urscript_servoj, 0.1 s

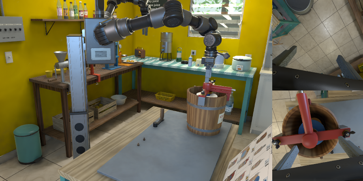R joints 112 30 -134 65 -68 31 -24, 630 -405 336, -1 0 -100, -54 -84 0, 110. L joints -20 138 20 101 -71 42 126, 448 474 527, 0 0 -100, 0 100 0, 110. Torso joints 939. Base. Camera 20 -1541 640, 17 94 -30, 99 -17 1
servoj([1.9545, 0.5317, -2.3354, 1.1402, -1.1891, 0.5345, -0.4192]) # right
rq_move(1) # right
servoj([-0.3500, 2.4172, 0.3558, 1.7657, -1.2433, 0.7341, 2.2019]) # left
rq_move(0) # left
set_torso([0.939])
set_base([0.000, 0.000, 0.0000])

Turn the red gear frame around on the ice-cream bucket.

servoj([1.9317, 0.4967, -2.3286, 1.0974, -1.1923, 0.5443, -0.6758]) # right
rq_move(0) # right
servoj([-0.3497, 2.4188, 0.3562, 1.7644, -1.2441, 0.7361, 2.2011]) # left
set_base([0.000, 0.000, 0.0002])
